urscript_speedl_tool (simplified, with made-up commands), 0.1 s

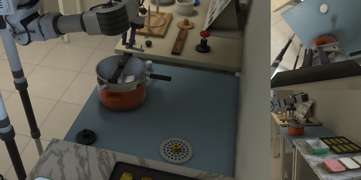R -34 731 1244, -13 95 -28, 90 0 -43, 23. Base. Camera 905, 0 62 78, 100 0 0

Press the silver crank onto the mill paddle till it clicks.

speedl(in_tool([-0.155, 0.074, -0.118, 0.59, 0.01, 1.53]), a=5)
rq_move(255)
set_base([0.000, 0.000, 0.00])
